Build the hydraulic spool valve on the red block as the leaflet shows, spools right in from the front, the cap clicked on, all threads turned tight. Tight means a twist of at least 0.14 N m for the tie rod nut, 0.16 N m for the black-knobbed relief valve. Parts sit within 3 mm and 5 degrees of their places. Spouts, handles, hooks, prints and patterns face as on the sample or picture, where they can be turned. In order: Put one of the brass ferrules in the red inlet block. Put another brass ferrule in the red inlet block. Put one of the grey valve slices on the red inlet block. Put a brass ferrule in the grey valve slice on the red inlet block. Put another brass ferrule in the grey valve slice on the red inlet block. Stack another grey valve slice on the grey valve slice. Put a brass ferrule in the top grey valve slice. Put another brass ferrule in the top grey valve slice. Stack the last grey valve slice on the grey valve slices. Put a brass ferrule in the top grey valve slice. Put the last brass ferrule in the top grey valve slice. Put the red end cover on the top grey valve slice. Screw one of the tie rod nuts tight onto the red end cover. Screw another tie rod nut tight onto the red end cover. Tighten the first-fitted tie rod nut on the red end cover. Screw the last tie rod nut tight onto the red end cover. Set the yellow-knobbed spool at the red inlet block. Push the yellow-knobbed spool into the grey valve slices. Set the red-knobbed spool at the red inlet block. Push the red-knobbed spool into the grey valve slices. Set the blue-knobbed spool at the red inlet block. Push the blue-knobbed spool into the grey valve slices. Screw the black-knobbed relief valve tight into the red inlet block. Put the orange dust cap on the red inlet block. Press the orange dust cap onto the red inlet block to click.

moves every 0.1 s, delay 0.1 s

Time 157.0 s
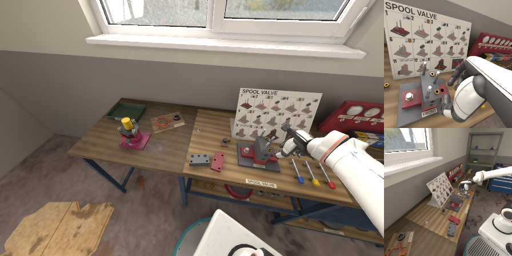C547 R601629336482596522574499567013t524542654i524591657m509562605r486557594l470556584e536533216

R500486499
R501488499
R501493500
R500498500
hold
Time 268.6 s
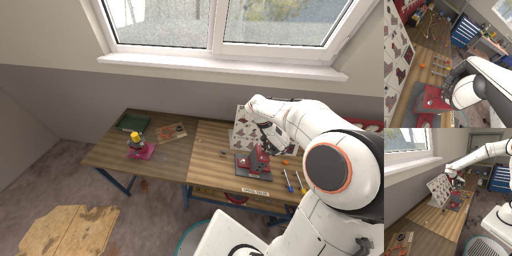C547 R600647348501600501582500442005t522554675i534580678m508581678r486558584l470558576e553539267

R502498498500556501500t502522492i498489496m500490495l500501497
R502499498500555501500t502519493i498491496m500491496r500502498
R502499497500555501500t501517494i498492497m500492496
R502499497500555501500t501515495i498493497m500493497r500502499
R502499497501556501500t501515495i499494498m500494497
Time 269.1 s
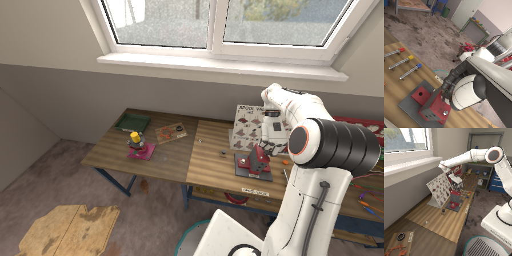C547 R601647348502600500491500400006t521553676i533580677m508580678r486560580l469559573e565553287

R502499497501554501500
R502499496501552502500
R501499496502549502500t501512496i499495498m500495498
R501499497502532501500t500505498i499498499m500498499
Rt501500500i500501500m500501500
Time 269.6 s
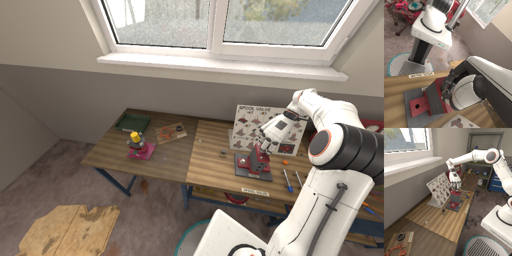C547 R601647348501600499414500449006t520552676i534579677m508581678r486561580l469559572e577555285

Rt501499500i500502500m500501500
Rt501499500i500503500m500502500
Rt501498500i500503500m500502500
Rt501498500i500503500m500502500
Rm500502500
hold
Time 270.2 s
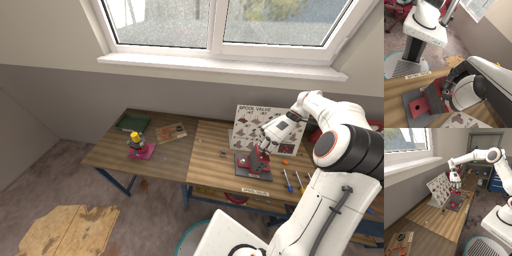C547 R601647348500600500412500452014t521549676i534584677m508584678r486561580l469559572e578554283

hold
R500498498500498500500
R500498499500481500500m500499500
R499498500500462500500
R498498501500451500500
R498498500499447499500r501500500l499500500
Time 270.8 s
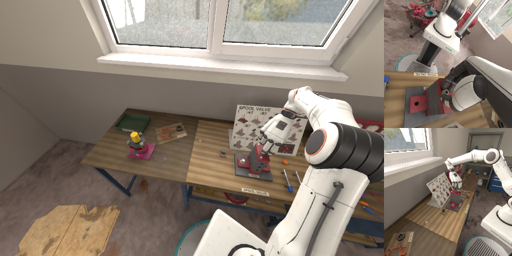C547 R601646348500600501436500423015t521549676i534584677m508585678r486561580l469559572e576556286

R498498500499445499500m500501500r501499502l500499502
R498498500499445499500t500499500i500501500l500498505
R499497499499444499500r500496505l501499504
R499497499499444498500t500499501i500501501m501501500r499498508l501499505
R498498499499444498500r499499506l501500504
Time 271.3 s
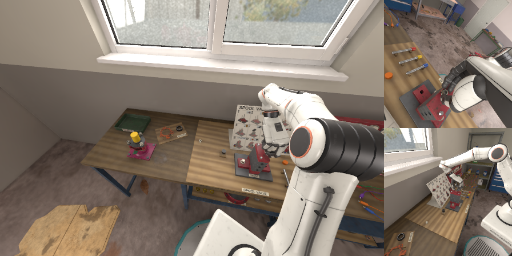C547 R601646348499600501533501405016t521548676i534585677m508586678r487557584l469557577e562550284

R498498498499445499500r499500504l500500504
R499499498500445499500r500500503l500500502
R499499498500445499500r500500503l500500502
R498499498500446500500r500500503l501500502
R499499498501448500500r500500503
